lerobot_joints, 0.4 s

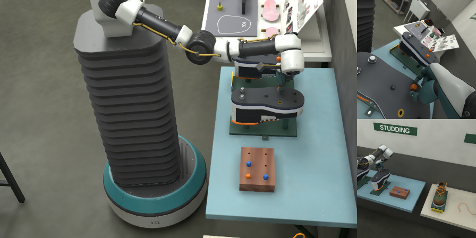R joints 56 18 45 48 -105 -90, 573 -301 182, 0 0 -100, 6 100 0, 15, tips 15 26 124, 15 68 125, 7 44 74, -10 40 66, -22 39 60. Torso joints 441. Base. Camera 264 -1600 1338, -4 71 -70, 100 -2 -8
{"j1.pos": 56.0, "j2.pos": 17.7, "j3.pos": 45.1, "j4.pos": 47.8, "j5.pos": -105.1, "j6.pos": -90.2, "grip.pos": 15, "thumb_x.pos": 15.2, "thumb_y.pos": 26.2, "thumb_z.pos": 124.4, "index_x.pos": 15.0, "index_y.pos": 67.8, "index_z.pos": 125.3, "middle_x.pos": 6.6, "middle_y.pos": 43.9, "middle_z.pos": 73.9, "ring_x.pos": -9.9, "ring_y.pos": 40.3, "ring_z.pos": 65.8, "little_x.pos": -21.6, "little_y.pos": 39.2, "little_z.pos": 59.7, "t1.pos": 441.1, "forward.pos": 0.0, "left.pos": 0.0, "turn_left.pos": 0.0}

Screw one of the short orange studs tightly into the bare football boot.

{"j1.pos": 56.0, "j2.pos": 17.8, "j3.pos": 45.1, "j4.pos": 48.0, "j5.pos": -105.0, "j6.pos": -89.9, "grip.pos": 8, "thumb_x.pos": 15.2, "thumb_y.pos": 31.2, "thumb_z.pos": 124.4, "index_x.pos": 15.0, "index_y.pos": 62.8, "index_z.pos": 125.3, "middle_x.pos": 6.6, "middle_y.pos": 44.0, "middle_z.pos": 74.1, "ring_x.pos": -9.9, "ring_y.pos": 40.3, "ring_z.pos": 65.4, "little_x.pos": -20.8, "little_y.pos": 39.0, "little_z.pos": 59.2, "t1.pos": 441.2, "forward.pos": 0.0, "left.pos": 0.0, "turn_left.pos": 0.0}
